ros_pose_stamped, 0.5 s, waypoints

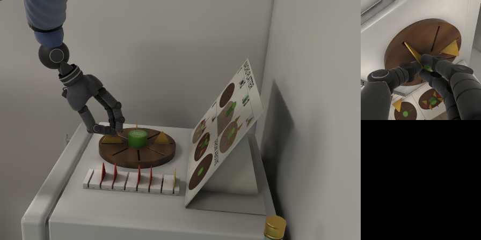R 616 85 71, 55 16 -82, 41 80 43, 0, tips 0 -9 176, 15 8 178, -15 6 178. Camera 839 -1066 607, -3 92 -39, 100 6 6
pose: {position: {x: 0.6162, y: 0.0852, z: 0.0714}, orientation: {x: 0.268, y: 0.915, z: 0.161, w: 0.253}}
gripper: {position: 0.0000}
thumb: {thumb_x: 0.0000, thumb_y: -0.0091, thumb_z: 0.1762}
index: {index_x: 0.0152, index_y: 0.0077, index_z: 0.1777}
middle: {middle_x: -0.0152, middle_y: 0.0062, middle_z: 0.1778}

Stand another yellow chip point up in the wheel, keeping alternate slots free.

pose: {position: {x: 0.6159, y: 0.0853, z: 0.0625}, orientation: {x: 0.268, y: 0.916, z: 0.161, w: 0.253}}
thumb: {thumb_x: 0.0000, thumb_y: -0.0084, thumb_z: 0.1754}
index: {index_x: 0.0152, index_y: 0.0068, index_z: 0.1773}
middle: {middle_x: -0.0152, middle_y: 0.0056, middle_z: 0.1776}
